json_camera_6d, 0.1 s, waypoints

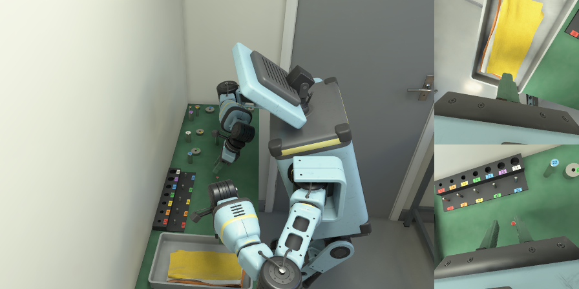R -2 93 1581, -48 67 56, 11 -59 80, 35. L 15 307 1243, 0 80 60, -5 -60 80, 0. Base. Camera 1148, 0 -80 -60
{"right": {"position": [-0.002, 0.093, 1.581], "rotation": [-0.868, -0.449, -0.211, 0.110, -0.589, 0.801], "gripper": 0.035}, "left": {"position": [0.015, 0.307, 1.243], "rotation": [-0.999, 0.033, -0.037, -0.049, -0.603, 0.796], "gripper": 0.000}, "base": [0.000, 0.000, 0.000]}

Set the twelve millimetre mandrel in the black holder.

{"right": {"position": [-0.002, 0.094, 1.580], "rotation": [-0.867, -0.449, -0.217, 0.105, -0.590, 0.801], "gripper": 0.035}, "left": {"position": [0.016, 0.308, 1.243], "rotation": [-0.999, 0.035, -0.038, -0.051, -0.603, 0.796], "gripper": 0.000}, "base": [0.011, -0.015, 0.025]}
